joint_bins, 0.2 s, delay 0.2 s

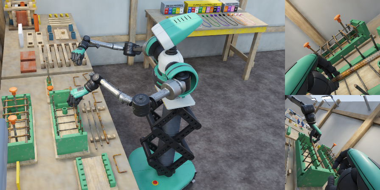R joints 49 54 -23 72 122 -72 -67, 578 -301 239, 25 51 -82, 37 73 57, 9, tips 18 30 106, 18 64 108, 6 43 74, -10 40 66, -21 39 60. L joints 84 30 -82 92 32 -72 72, 635 62 181, 24 2 -97, -97 -6 -24, 8, tips 15 -34 124, 24 -57 126, 6 -58 125, -10 -40 63, -19 -34 60. Torso joints 268. Base. Camera 696 1618 1284, -25 -80 -55, -97 25 7

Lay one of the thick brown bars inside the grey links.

129 128 128 128 128 128 129 24 128 128 128 128 128 128 128 128 128 128 128 128 128 128 128 128 122 126 112 129 138 124 0 128 128 128 128 128 128 128 128 128 128 128 128 128 128 128 127 128 128 128
